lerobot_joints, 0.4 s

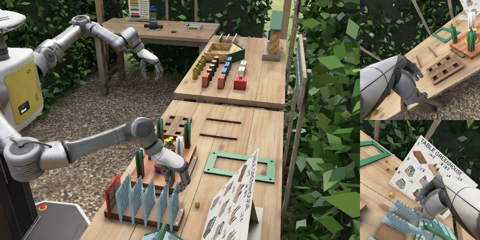R joints 65 53 -58 83 53 -68 52, 812 -316 171, -1 0 -100, 99 -11 -1, 15, tips 16 35 134, 25 66 136, 6 66 135, -11 67 132. L joints 29 100 -28 127 73 -54 45, 560 440 240, 1 -1 -100, -100 9 -1, 42, tips 14 -22 134, 25 -80 135, 6 -80 135, -11 -80 132. Torso joints 672. Base. Camera 976 -1226 926, -14 86 -48, 99 15 -1
{"right_j1.pos": 65.3, "right_j2.pos": 53.3, "right_j3.pos": -57.8, "right_j4.pos": 83.0, "right_j5.pos": 52.8, "right_j6.pos": -68.1, "right_j7.pos": 52.0, "right_grip.pos": 14, "right_thumb_x.pos": 16.0, "right_thumb_y.pos": 35.2, "right_thumb_z.pos": 134.1, "right_index_x.pos": 24.6, "right_index_y.pos": 66.4, "right_index_z.pos": 135.7, "right_middle_x.pos": 6.4, "right_middle_y.pos": 66.1, "right_middle_z.pos": 135.1, "right_ring_x.pos": -11.0, "right_ring_y.pos": 66.6, "right_ring_z.pos": 131.6, "left_j1.pos": 28.8, "left_j2.pos": 99.6, "left_j3.pos": -28.4, "left_j4.pos": 127.1, "left_j5.pos": 72.7, "left_j6.pos": -53.7, "left_j7.pos": 44.9, "left_grip.pos": 40, "left_thumb_x.pos": 13.8, "left_thumb_y.pos": -21.5, "left_thumb_z.pos": 133.9, "left_index_x.pos": 24.5, "left_index_y.pos": -79.8, "left_index_z.pos": 135.2, "left_middle_x.pos": 6.1, "left_middle_y.pos": -79.6, "left_middle_z.pos": 135.5, "left_ring_x.pos": -11.1, "left_ring_y.pos": -80.1, "left_ring_z.pos": 131.8, "t1.pos": 672.1, "forward.pos": 0.0, "left.pos": 0.0, "turn_left.pos": 0.0}

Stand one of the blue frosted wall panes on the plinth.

{"right_j1.pos": 63.5, "right_j2.pos": 53.0, "right_j3.pos": -58.0, "right_j4.pos": 83.5, "right_j5.pos": 51.1, "right_j6.pos": -66.9, "right_j7.pos": 52.9, "right_grip.pos": 14, "right_thumb_x.pos": 16.4, "right_thumb_y.pos": 35.1, "right_thumb_z.pos": 134.2, "right_index_x.pos": 24.6, "right_index_y.pos": 66.6, "right_index_z.pos": 135.7, "right_middle_x.pos": 6.1, "right_middle_y.pos": 65.7, "right_middle_z.pos": 135.0, "right_ring_x.pos": -11.0, "right_ring_y.pos": 66.5, "right_ring_z.pos": 131.7, "left_j1.pos": 28.9, "left_j2.pos": 99.4, "left_j3.pos": -28.4, "left_j4.pos": 127.0, "left_j5.pos": 72.7, "left_j6.pos": -53.9, "left_j7.pos": 44.8, "left_grip.pos": 41, "left_thumb_x.pos": 13.7, "left_thumb_y.pos": -21.6, "left_thumb_z.pos": 133.8, "left_index_x.pos": 24.5, "left_index_y.pos": -79.9, "left_index_z.pos": 135.2, "left_middle_x.pos": 6.1, "left_middle_y.pos": -79.5, "left_middle_z.pos": 135.5, "left_ring_x.pos": -11.0, "left_ring_y.pos": -80.2, "left_ring_z.pos": 131.7, "t1.pos": 672.0, "forward.pos": -0.1, "left.pos": 0.0, "turn_left.pos": 0.0}
